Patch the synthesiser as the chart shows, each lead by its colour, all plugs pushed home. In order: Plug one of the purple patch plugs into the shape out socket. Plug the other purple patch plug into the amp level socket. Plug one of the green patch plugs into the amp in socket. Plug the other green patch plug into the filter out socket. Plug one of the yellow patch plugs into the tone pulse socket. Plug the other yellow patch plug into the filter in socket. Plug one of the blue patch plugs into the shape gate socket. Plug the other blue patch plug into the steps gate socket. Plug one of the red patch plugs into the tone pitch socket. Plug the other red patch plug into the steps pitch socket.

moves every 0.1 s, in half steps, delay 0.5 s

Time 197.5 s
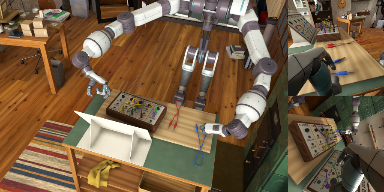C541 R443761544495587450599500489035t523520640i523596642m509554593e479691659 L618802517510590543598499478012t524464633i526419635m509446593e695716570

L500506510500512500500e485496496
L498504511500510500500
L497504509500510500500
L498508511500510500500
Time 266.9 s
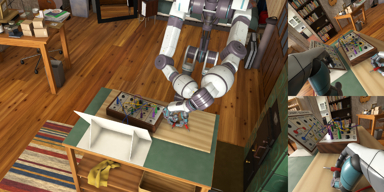C541 R564810535472574439409500542002t524540633i527572635m508554593e552767656 L554751491500600500593500463035t523480640i523404641m509446593e639689569

Rm500500496
Rm500500496
Rm500500496
Rm500500496
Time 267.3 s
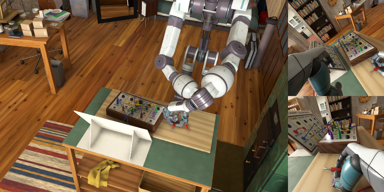C541 R564810535472574439409500542001t524541633i527570636m508554591e552767656 L554751491500600500593500463035t523480640i523404641m509446593e639689569

Rm500500496
R498484500t502513494i502488493m500501497
R496460501t503520490i503482489
R490428504502498498500m500501498
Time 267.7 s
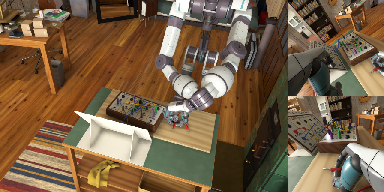C541 R564810535472574439409500542000t524542633i528570635m509554586e552767656 L554751491500600500593500463035t523480640i523404641m509446593e639689569

R485406507504496497500t503520489i503481488e459482495
R472396513510482496500e429474502
R461400519517464495500e403470516
R455414520524454496500e393466526
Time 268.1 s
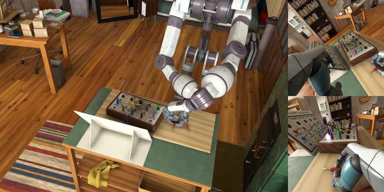C541 R564809535472574439409500542000t524542633i528569635m509555581e551767656 L554752491500600500593500463035t523480640i523404641m509446593e639689569

R455430520526450496500e395462528
R456442518526448498500e399458529
R459452519526448500500e405454528
R459460519527448502500e411452527
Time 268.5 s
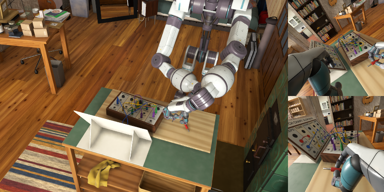C541 R561791537477576440407500536000t524543633i527569635m509556579e542764656 L554751491500600500593500463035t523480640i523404641m509446593e638689569

R458464517527446504500e417448526
R458466515525446506500e423446523
R460468515524448508500e431444522
R460474517524448510500e437444521
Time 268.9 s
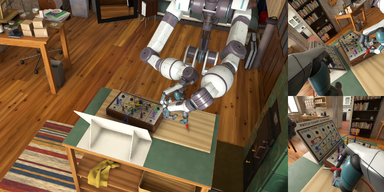C541 R552775541499587450400500502000t524543633i527569635m509556579e521756661 L554751491500600500593500463035t523480640i523404641m509446593e638689569

R462476515522448512500e441444520
R464480514518452513500e448450519 L502500510498498500500
R470484513514458514500e458458517 L504502526496496501500
R473486511512462512500e466462516 L508502537494496503500
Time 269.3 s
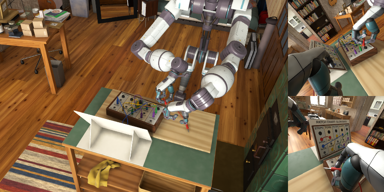C541 R544768546511595469406499465000t524543633i527569635m509556579e504745667 L554751491500600500593500463035t523480640i523404641m509446593e639689569

R479488510512466512500 L510500549493494505500
R477490510510470512500 L510502559491490506500
R479494510508472511500 L509506565489488506500
R477492508506470511500t502517492i503483491m500501498 L510504569487488506500
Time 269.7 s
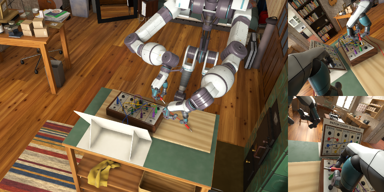C541 R536763550510599489425500434000t524543633i527569635m509556579e492734671 L554751492500600499593500464035t523480640i523404641m509446593e642690568

R477492508506466513500t502513494i503487493m500501497 L512504581483486507500e609516506
R473494511507464517500t501510495i501490494 L514508593481482505500
R472490513505460519500t501513494i500488493m500499500 L516510609477480506500
R468492516506454521500t502515493i501486492m500500501 L517514623474478504500
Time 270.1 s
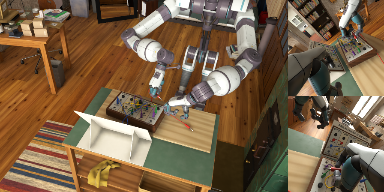C541 R531761553501600499445500417000t524543633i527569635m509556579e486727673 L556752501499600493595499469035t523480640i523404641m509446593e665699565

R466494516504450524500t503517492i504484491 L517516627472478505500
R464494516502450524500t503518490i504483489m500500501e468462538 L514516619472478503500
R462496517498450525500t503520489i504481488e469462544 L513522601476480502500
R464498514496450525500e470468550 L509520580482484501500
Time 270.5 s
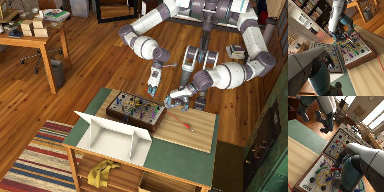C541 R526759555490599503467500406000t524543633i529569636m509557576e481721677 L558753517497598480598499480035t523480640i523404641m509446593e687702565

R466500514494450523500e472470553 L507520556488488500500
R466502516492448524500 L504522536492494499500
R464502516490448522500 L501516518496498499500
R464506516487450520500
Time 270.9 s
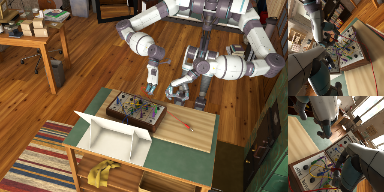C541 R518758558472596500502500400000t523543633i527569636m509556578e475714684 L563756542499592460600499497035t523480640i523404641m509446593e702707569

R464508516485450519500
R464510516483448517500
R468512514482452515500
R469512511484456513500e485460541
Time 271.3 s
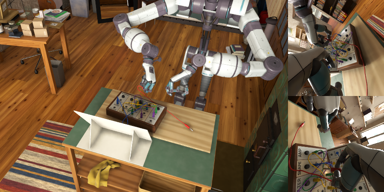C541 R510757561458589483538500408000t523543633i528569636m509556578e469707695 L565760554502587450600501506035t523480640i523404641m509446593e703714572

R473512511486460511500e487454531 L500500500
R475510508485468507500
R479510506487474504500
R483516507490476504500t503519490i503482488
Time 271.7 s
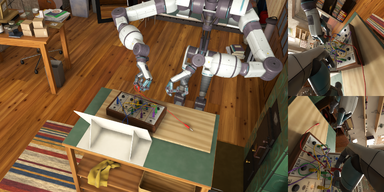C541 R503758563456579457570500428000t523543633i528569636m509556578e465701708 L565761555503587450600500506035t523480640i523404641m509446593e703715572

R481512505490476504500t504520490i504481488
R481512505489474504500t503518491i503483489e505534519
R481518505487474504500t502515492i502485491e512552520
R481522505487474504500t502514493i503487492
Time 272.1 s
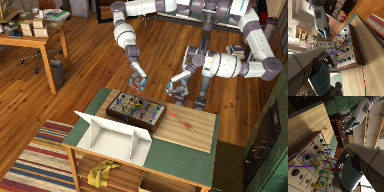C541 R497759564465569437587500451000t523543633i528569636m509556578e463694715 L565760555503586450600500506035t523480640i523404641m509446593e703715572

R480518501487474504500t503516492i502484490
R480536501488474502500i499485491
R479548497488476500500i501484490
R483544495492486501500t503518490i501482489
